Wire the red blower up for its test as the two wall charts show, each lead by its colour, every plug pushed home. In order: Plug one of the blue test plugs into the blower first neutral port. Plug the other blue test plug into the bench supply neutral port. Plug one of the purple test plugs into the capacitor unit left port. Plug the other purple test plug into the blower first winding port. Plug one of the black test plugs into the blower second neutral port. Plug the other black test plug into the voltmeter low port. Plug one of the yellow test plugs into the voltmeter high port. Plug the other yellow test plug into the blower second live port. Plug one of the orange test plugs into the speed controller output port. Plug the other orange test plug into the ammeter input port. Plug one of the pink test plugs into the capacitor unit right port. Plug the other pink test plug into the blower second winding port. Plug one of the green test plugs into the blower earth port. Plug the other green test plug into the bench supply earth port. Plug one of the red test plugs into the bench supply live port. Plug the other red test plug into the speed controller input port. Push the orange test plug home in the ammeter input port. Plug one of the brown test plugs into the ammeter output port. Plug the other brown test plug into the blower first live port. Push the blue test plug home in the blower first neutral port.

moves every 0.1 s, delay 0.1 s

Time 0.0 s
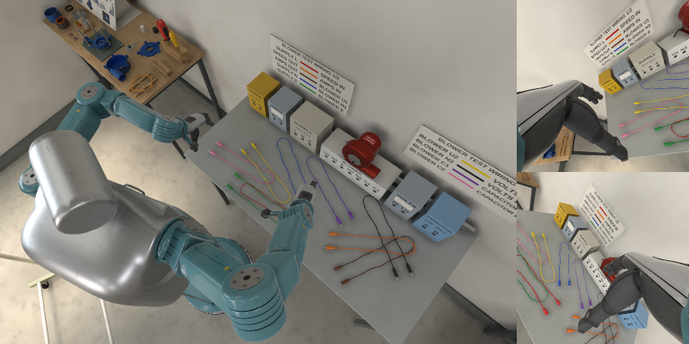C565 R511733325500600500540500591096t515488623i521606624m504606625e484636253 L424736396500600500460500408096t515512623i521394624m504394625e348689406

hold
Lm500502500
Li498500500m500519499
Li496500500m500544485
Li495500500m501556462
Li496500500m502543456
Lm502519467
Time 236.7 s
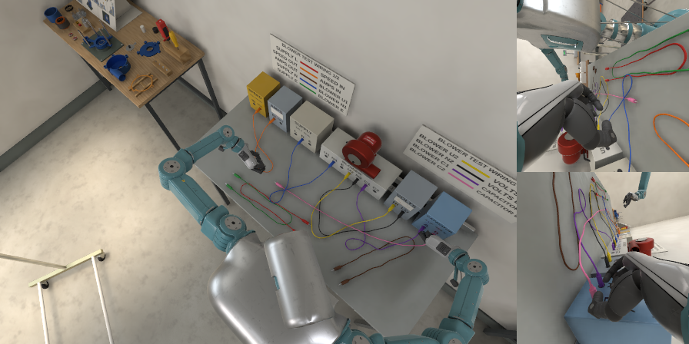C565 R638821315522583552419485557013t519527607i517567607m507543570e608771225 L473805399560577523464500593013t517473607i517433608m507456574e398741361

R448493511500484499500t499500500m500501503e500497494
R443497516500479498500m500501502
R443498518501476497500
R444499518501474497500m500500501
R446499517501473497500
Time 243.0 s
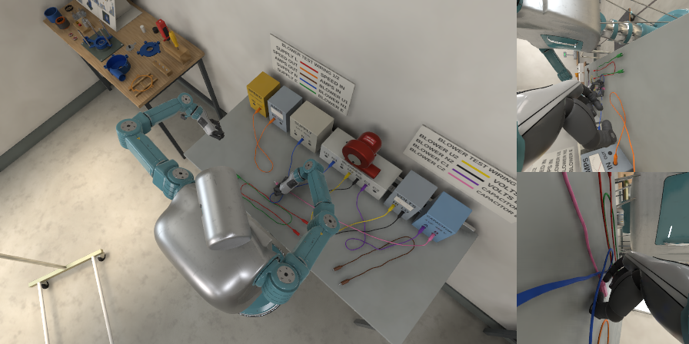C565 R489839385451577542435500424013t517527606i517567607m506544574e530781319 L426805443560577523464500593013t517473607i517433608m507456574e351741405

Rt501505500i501495500
hold
hold
Ri500496500
Ri500496500
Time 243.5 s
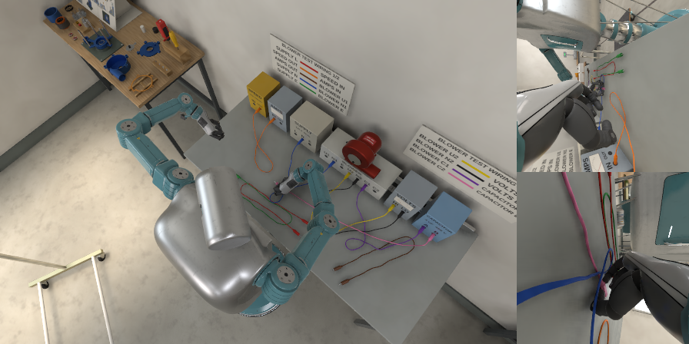C565 R489839385451577542435500424006t518532606i518563607m506544574e530781319 L426805443560577523464500593013t517473607i517433608m507456574e351741405

Rt500501500i500496500
Rt500502500i500496500
Rt500503501i500496501
Rt500501500i500500501
Rt501506497i501494497m500500499
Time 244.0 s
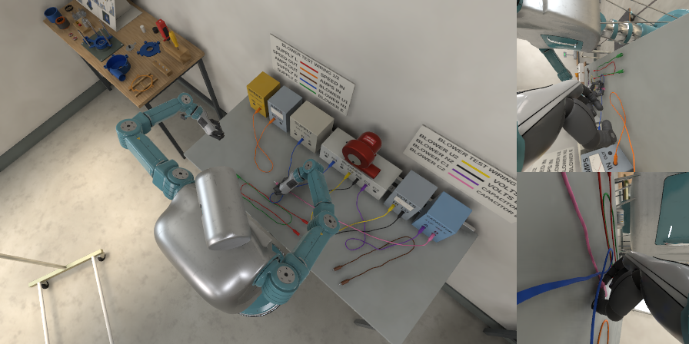C565 R489839385451577542435500424003t517534607i518559608m506544574e530781319 L426805443560577523464500593013t517473607i517433608m507456574e351741405

Rt502513493i503488493m500500497
Rt502517490i503483490
R501496500m500500497
R502486500t502516491m500500497e510493497
R503471499500503501500t502515492i501484491m500500497e519490491
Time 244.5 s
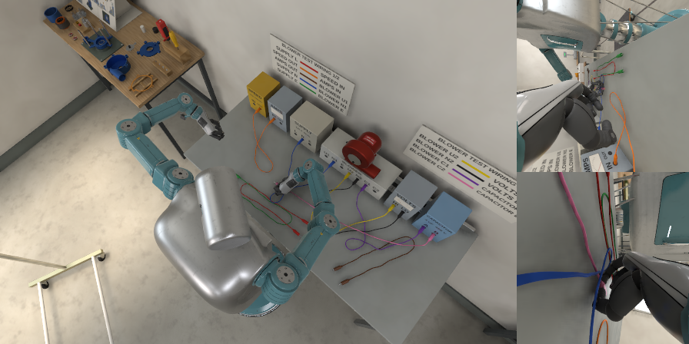C565 R489836385451577542435500424001t517535606i520559608m506544570e532780319 L426805443560577523464500593013t517473607i517433608m507456574e351741405

R506460497500508501500t502511494i500488493m500500497e526489484
R517460492499513501500t502511494m500500497
R534470483498518501500t502508496i502491495m500500497
R547481477498522502500t501510495i502489494m500500497
R553490474498524503500t502512494i503488493m500500497e531498444
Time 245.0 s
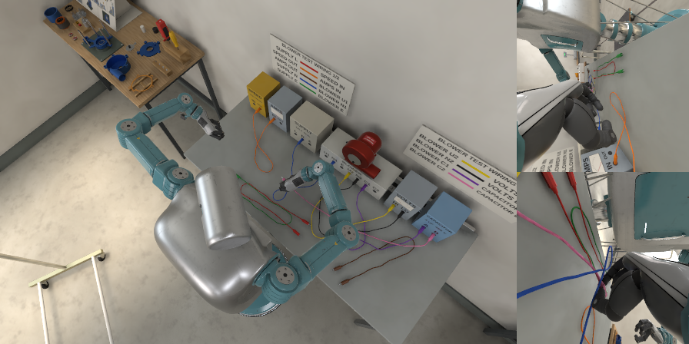C565 R500821381461577550420498440001t518535607i518558609m506544566e545776308 L426805444560577523464500593013t517473607i517433608m507456574e351741405

R553494474498525503500i502488493e525496444
R551496475498526503500t501509496i501491495m500501498e519496445
R549497475498527503500e514495447
R548498476498527503500t501509495m500501499
R548499477499527503500
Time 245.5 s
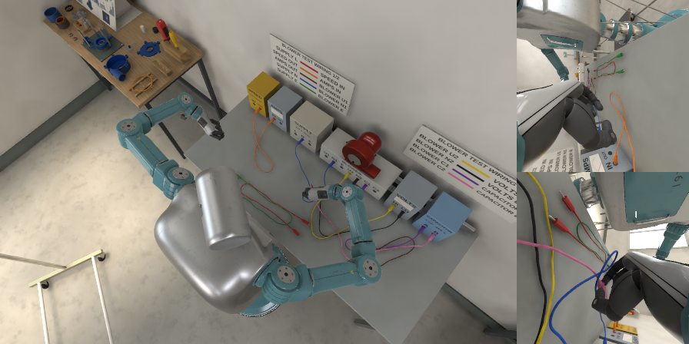C565 R531817368487578561401492489002t518534607i518558609m506545563e559774275 L426805443560577523464500593013t517473607i517433608m507456574e351741405

R548502477499527503500
R549503476499527503500
R551503475500527502500e499489461
R552504475500526502500
R553505476500525503500
